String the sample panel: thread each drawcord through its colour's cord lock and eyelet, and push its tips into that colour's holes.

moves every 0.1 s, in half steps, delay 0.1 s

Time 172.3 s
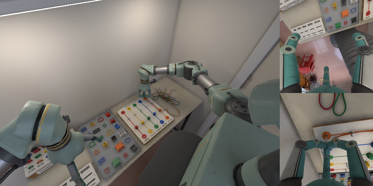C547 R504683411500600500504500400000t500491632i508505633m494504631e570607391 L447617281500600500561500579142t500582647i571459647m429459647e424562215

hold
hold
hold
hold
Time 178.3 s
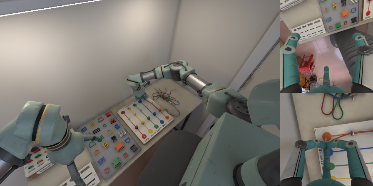C547 R503684410530592525507524403001t500491632i508504632m494505631e551605387 L447617281500600500561500579142t500582647i571459647m429459647e424562215

hold
R501498498
hold
hold
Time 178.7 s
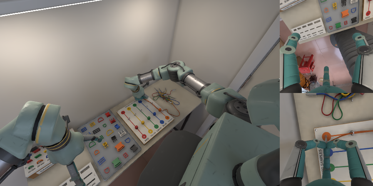C547 R502685410534590528508527404001t500491633i508504632m494505631e548605387 L447617281500600500561500579142t500582647i571459647m429459647e424562215

hold
hold
hold
R503498499
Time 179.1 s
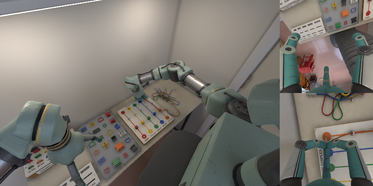C547 R502685410534590528508527404001t500491633i508504632m494505631e548605387 L447617281500600500561500579142t500582647i571459647m429459647e424562215

R503500499
hold
hold
hold
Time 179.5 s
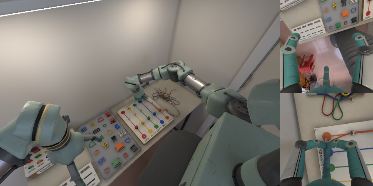C547 R502685410534590528508527404001t500491632i508504632m494505631e548605386 L447617281500600500561500579142t500582647i571459647m429459647e424562215

R504500500
hold
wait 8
R504502500
hold
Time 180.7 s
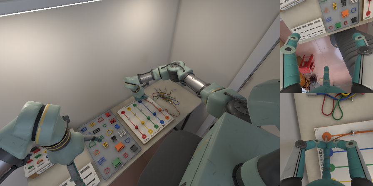C547 R502685410534590528508527404001t500491632i508504632m494505631e548605387 L447617281500600500561500579142t500582647i571459647m429459647e424562215

R506502501
hold
hold
hold
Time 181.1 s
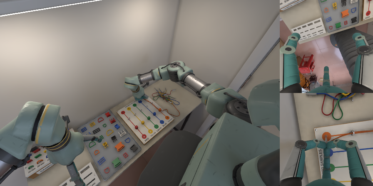C547 R502685410533590528508527404001t500491632i507505632m494505631e548605387 L447617281500600500561500579142t500582647i571459647m429459647e424562215

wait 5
R506500501497500501500
R506498501496500505500
R505496502491500509500
R507496503487502514500
R507494503486502518500
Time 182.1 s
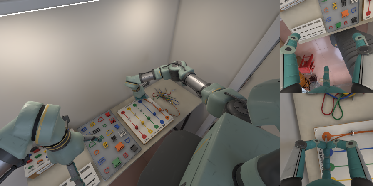C547 R503685410530592525508524403001t500491632i507505632m494505631e550605387 L447617281500600500561500579142t500582647i571459647m429459647e424562215

R509494504486500518500
R509494504486500518500
R509496504486500518500
R509496504486500518500
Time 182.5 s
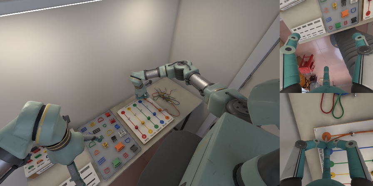C547 R503684410520596517505516401001t500491632i508504632m494505631e557605389 L447617281500600500561500579142t500582647i571459647m429459647e424562215

R507496503486500516500
R507496503489500515500
R505496502491500511500
hold
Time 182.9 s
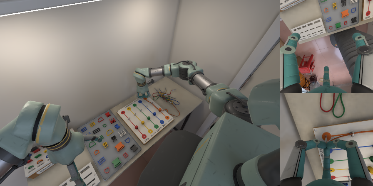C547 R504684411511599509504509400001t500491632i507504632m494505631e564606390 L447617281500600500561500579142t500582647i571459647m429459647e424562215

hold
hold
hold
hold
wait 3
